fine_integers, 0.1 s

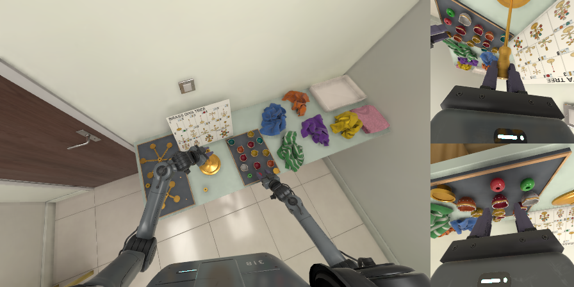R 344 -328 83, 65 16 -74, -24 97 0, 49. L 460 6 287, 40 -55 -74, 81 59 0, 24. Base. Head -6 69. Camera 216 -6 1033, 36 -4 -93, -10 -99 0
34387,-32778,8339,-2924,23886,1137,4945,46043,636,28693,11034,21815,-4337,2377,0,0,0,-1006,11998

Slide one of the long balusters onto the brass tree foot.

34450,-32801,8375,-2922,23887,1133,4945,46141,625,24992,11031,21807,-4329,0,-1,5,1,-976,11996
